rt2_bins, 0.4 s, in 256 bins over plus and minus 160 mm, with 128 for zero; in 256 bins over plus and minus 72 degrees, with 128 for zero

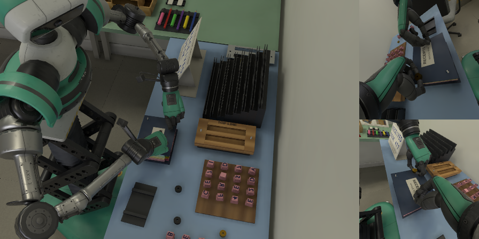R 332 -47 79, -30 30 -91, 70 71 1, 0, tips 15 41 124, 23 50 125, 6 48 123, -10 41 61, -22 40 55. L 377 72 63, 1 2 -100, -32 95 1, 7, tips 18 -31 106, 18 -63 107, 7 -43 68, -10 -40 61, -21 -39 55. Base. Camera 562 -761 1184, -11 60 -79, 98 18 0

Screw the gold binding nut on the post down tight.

0 128 128 128 128 128 128 254 128 128 128 128 128 128 128 128 128 128 128 128 128 128 128 128 128 129 128 128 135 221 128 131 130 128 125 128 128 128 128 128 128 128 128 128 128 128 128 128
